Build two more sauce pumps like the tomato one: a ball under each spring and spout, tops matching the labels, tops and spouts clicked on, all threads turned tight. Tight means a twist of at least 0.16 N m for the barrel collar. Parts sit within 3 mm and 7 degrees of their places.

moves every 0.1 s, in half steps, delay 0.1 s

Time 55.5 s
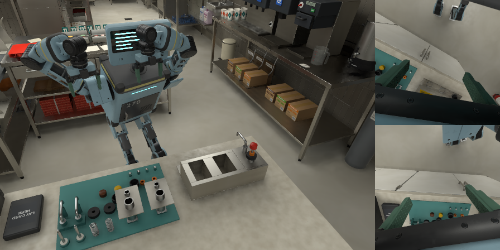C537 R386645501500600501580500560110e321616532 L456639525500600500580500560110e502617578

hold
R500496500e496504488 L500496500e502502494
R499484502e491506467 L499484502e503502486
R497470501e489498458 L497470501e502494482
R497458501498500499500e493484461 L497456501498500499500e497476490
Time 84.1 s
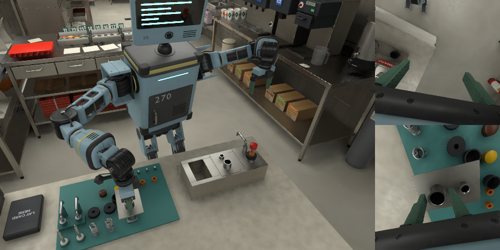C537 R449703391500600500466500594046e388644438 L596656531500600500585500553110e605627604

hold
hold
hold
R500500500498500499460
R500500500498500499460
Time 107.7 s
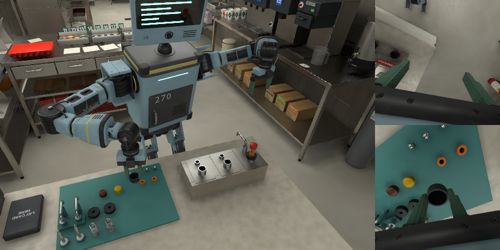C537 R453701426501599486600500509040e375642444 L596656531500600500585500553110e605627604

R583464553500490500500e573484460
R582470555500490500500
R585470553500492500500
R587474554501492498500
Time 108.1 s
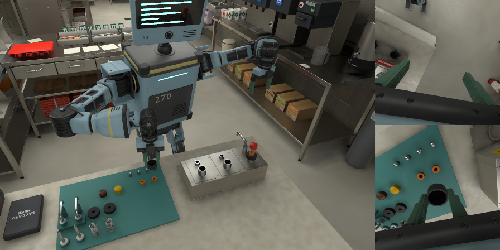C537 R471693438502599486599500516040e393639436 L596656531500600500585500553110e605627604

R585482553500492500500
R587490554500492500500e600488482
R587500554501490498500e601490489
R585514553501490498500
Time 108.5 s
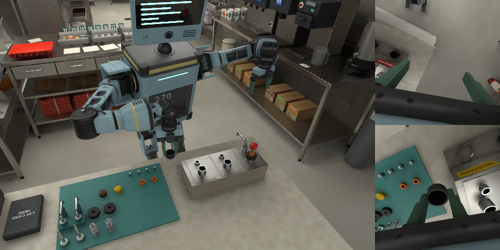C537 R490691450503599486597500523040e415637432 L596656531500600500585500553110e605627604

R581532552502492501500
R571552544500492500500
R558570535501490498500
R536578523501490498500
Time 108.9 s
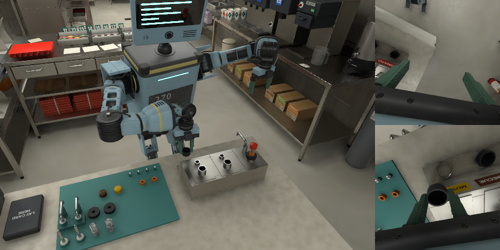C537 R506702460503599487596501529040e434643433 L596656531500600500585500553110e605627604

R521576514500492500500e523536508
R509558505498494499500e511524506
R504536501499494497500
R500522500
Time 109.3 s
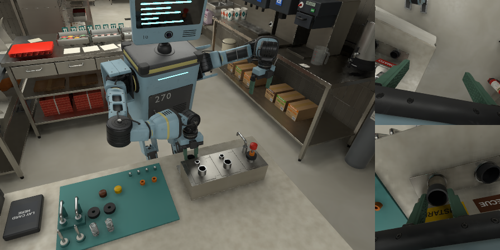C537 R509714462505599487594500534040e438650434 L596656531500600500585500553110e605627604

R498512499
hold
hold
hold
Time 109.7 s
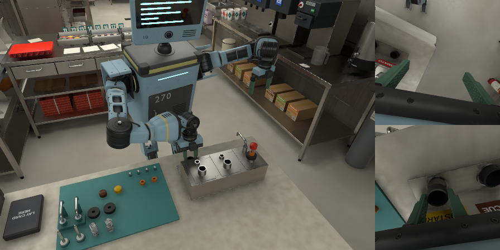C537 R508716462505599487594500534040e437651434 L596656531500600500585500553110e605627604

R501514498
R501530498
R500534500
R502524501
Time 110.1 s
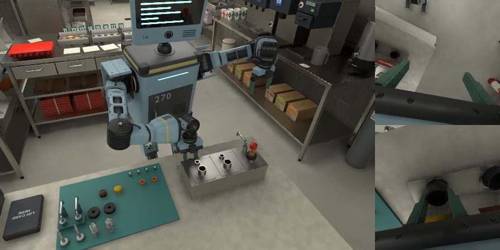C537 R508721462505599487594500534040e437654435 L596656531500600500585500553110e605627604

R500512500
R500504500
hold
hold
R500500500500500500513
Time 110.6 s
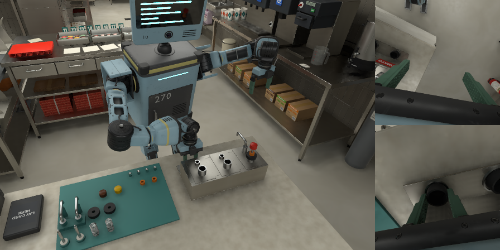C537 R509722462505599487594500534040e437655435 L596656531500600500585500553110e605627604

hold
hold
hold
R500490500
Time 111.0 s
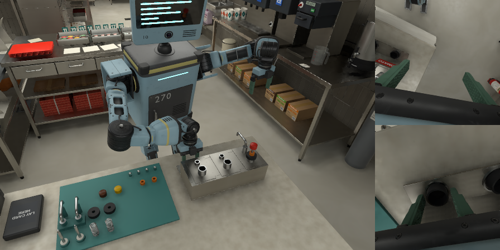C537 R509722462505599487594500534053e437655435 L596656531500600500585500553110e605627604

R500472500
R482464496502500501500
R451468493506500502500
R424476492508500503500e426478487
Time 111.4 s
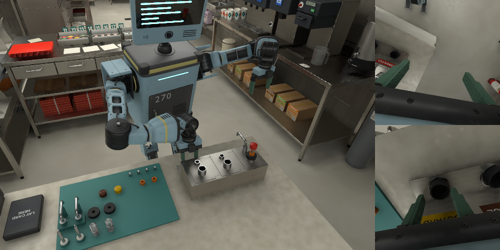C537 R504716462504599489594500534053e432651433 L596656531500600500585500553110e605627604

R407482488508500503500
R399488485507500505500
R397492487507500505500
R404494489509500503500
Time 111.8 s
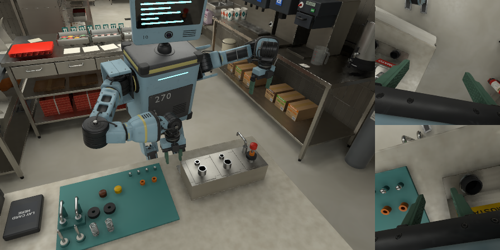C537 R482713458502600494594500534053e410648433 L596656531500600500585500553110e605627604

R414498491509500503500
R431500492507500505500
R453502494505500504500
R474504495
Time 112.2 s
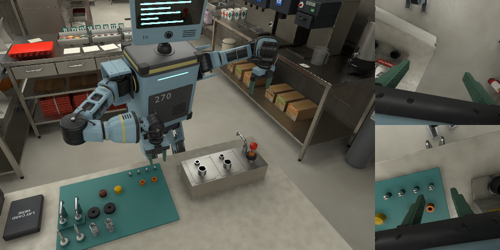C537 R467713457500600499594500535053e393648436 L596656531500600500585500553110e605627604

R486504497502500501500
hold
hold
R500500500
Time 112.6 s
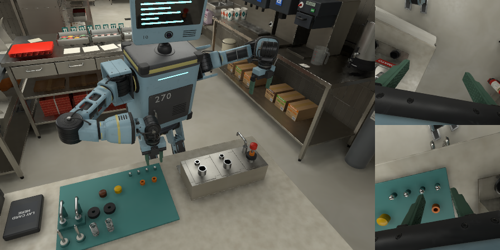C537 R465713456500600500594500535053e391648437 L596656531500600500585500553110e605627604

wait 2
R500522500500500500471e505502498
R499544502
R499544502
R500532500
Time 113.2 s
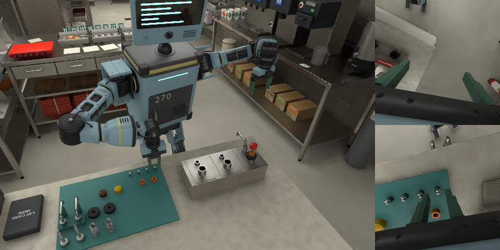C537 R465720457500600500594500535024e392650437 L596656531500600500585500553110e605627604

R500520500
hold
R500500500
hold
R500500500500500500476
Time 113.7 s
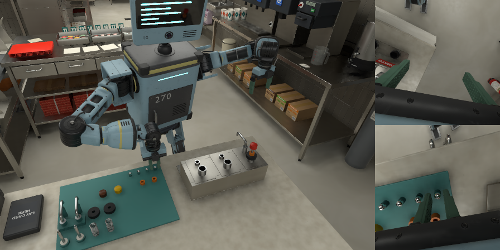C537 R465723457500600500594500535024e392651437 L596656531500600500585500553110e605627604

hold
hold
hold
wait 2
R500484500
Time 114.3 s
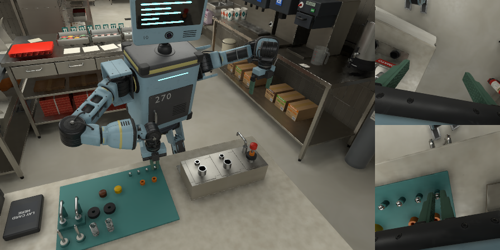C537 R465722457500600500594500535012e392651437 L596656531500600500585500553110e605627604

R502466501
R513446498
R530432494
R553428489
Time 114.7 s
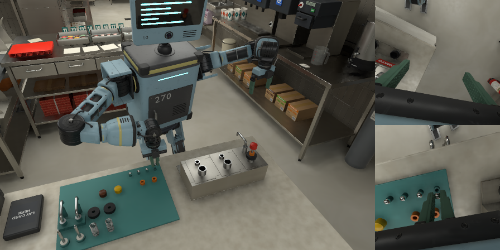C537 R467714456500600500594500535012e394647436 L596656531500600500585500553110e605627604

R576434484e575466480
R591446483e590468481
R598454482
R598462482
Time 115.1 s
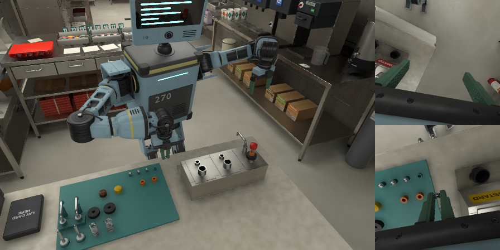C537 R484700453500600500594500535012e412641432 L596656531500600500585500553110e605627604

R600466480
R602472481
R603476479
R603478479
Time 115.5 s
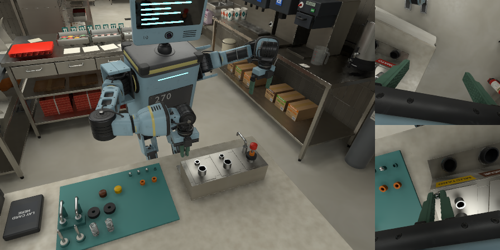C537 R506693449499600501594500535012e433638433 L596656531500600500585500553110e605627604

R603480479e595484525
R605484480
R605488480
R597494479
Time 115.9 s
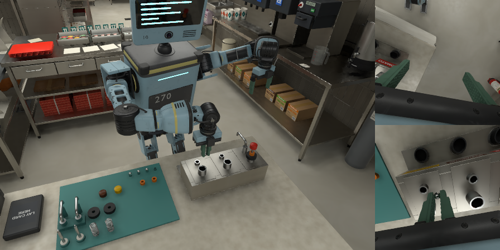C537 R529689445499600501594500535012e455636440 L596656531500600500585500553110e605627604

R585494481
R564498487
R541500491
R522502493
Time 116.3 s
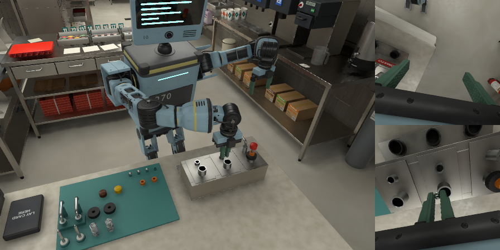C537 R546688442499600500594500535012e470636449 L596656531500600500585500553110e605627604

R510504495
R503504497
hold
hold
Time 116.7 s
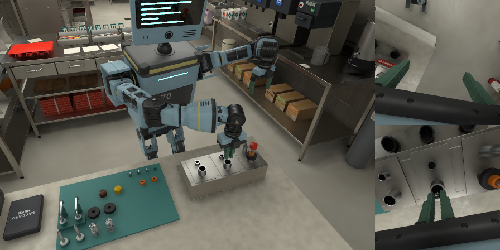C537 R548689441500600500594500535012e471636450 L596656531500600500585500553110e605627604

R501512498
R501524498
R501526498
R501520498
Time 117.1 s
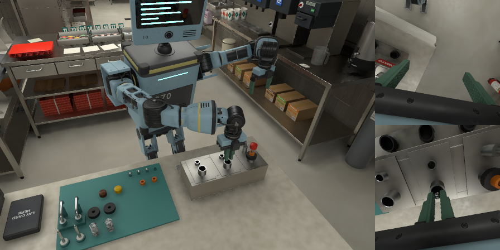C537 R548692441500600500594500535012e471639450 L596656531500600500585500553110e605627604

hold
hold
R500500500
hold
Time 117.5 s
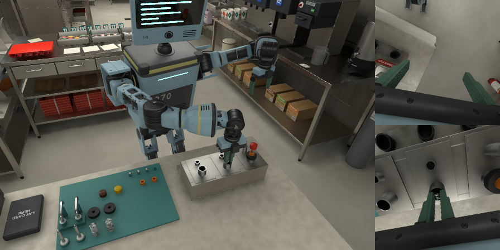C537 R548694441500600500594500535012e471639450 L596656531500600500585500553110e605627604

hold
hold
R500500500500500500517
hold
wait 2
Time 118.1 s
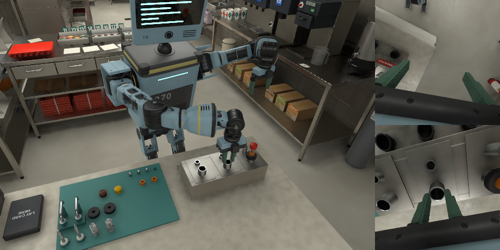C537 R548694441500600500594500535029e471639450 L596656531500600500585500553110e605627604

R500498500
R500494500
R491486501
R473476503e471480479
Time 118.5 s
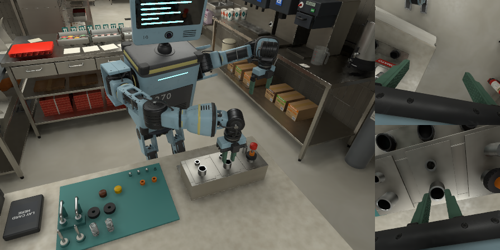C537 R548692441500600500594500535029e471639449 L596656531500600500585500553110e605627604

R449476507
R421486512
R402498514
R395506514
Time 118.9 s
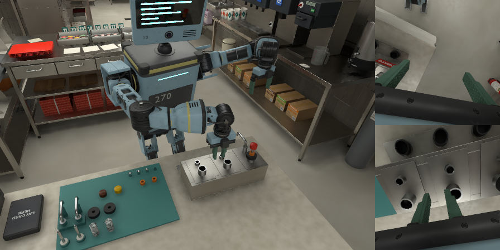C537 R532689443500600499594500535029e454636440 L596656531500600500585500553110e605627604

R395512514e401502463
R397516515e402502472
R397518516e404506479
R395520516
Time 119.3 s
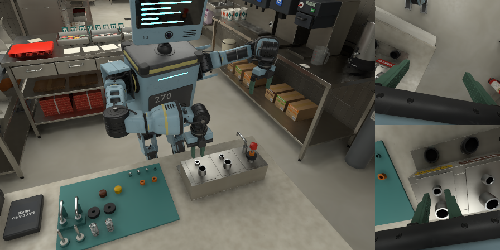C537 R509692446501600499594500535029e433637433 L596656531500600500585500553110e605627604

R395524514
R397526515
R399528515
R399530515
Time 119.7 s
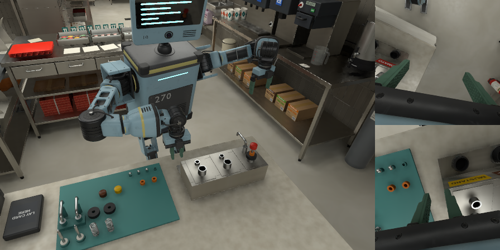C537 R487697449500600500594500535029e411640432 L596656531500600500585500553110e605627604

R400534513
R402536514e400510524
R408538514e412508528
R419540512
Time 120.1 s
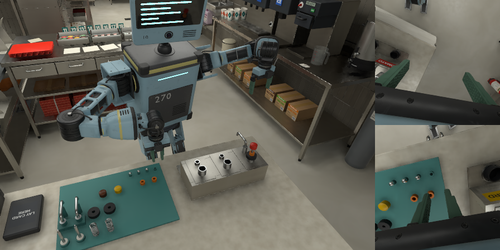C537 R465705452500600500594500535029e389643437 L596656531500600500585500553110e605627604

R440540508
R464532504
R482522502
R493514502
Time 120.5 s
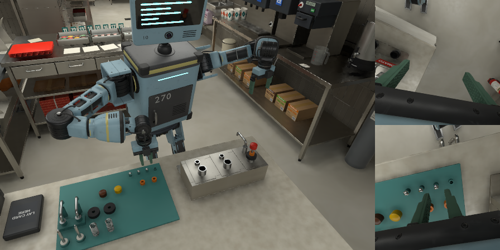C537 R456712453500600500594500535029e380646441 L596656531500600500585500553110e605627604

R498506499
hold
hold
hold
R500514500500502500494
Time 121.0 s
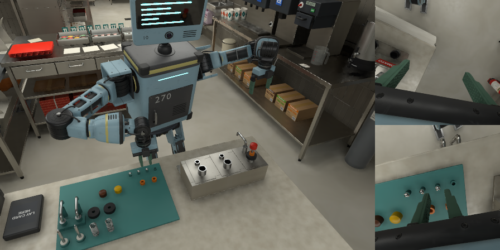C537 R456713453500600500594500535029e380646441 L596656531500600500585500553110e605627604

R500530500
R500536500
R500532500
R500528500
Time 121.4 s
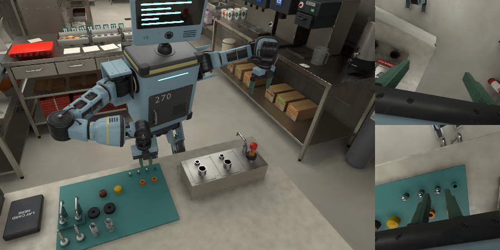C537 R456719453500600500594500534029e381649441 L596656531500600500585500553110e605627604

R500520500
R500510500
hold
R500500500
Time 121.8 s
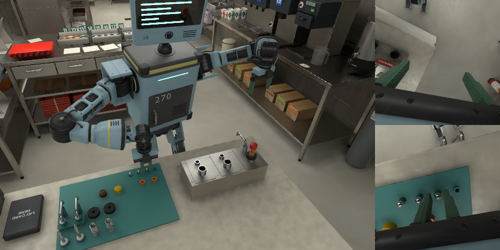C537 R456723453500600500594500534023e381650441 L596656531500600500585500553110e605627604

hold
hold
hold
R500500500500500500477
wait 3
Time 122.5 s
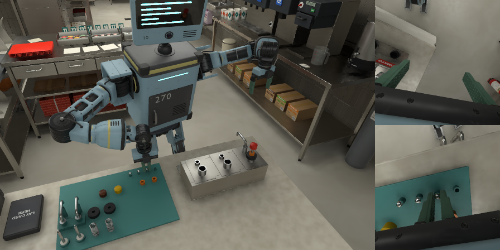C537 R456723453500600500594500534012e381650441 L596656531500600500585500553110e605627604

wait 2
R500484500
R504466501
R519448500
R538438501e539472480
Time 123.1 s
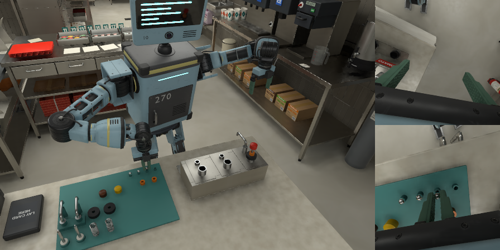C537 R456718453500600500594500534012e382648441 L596656531500600500585500553110e605627604

R566436500
R587444499
R598452499
R602458500
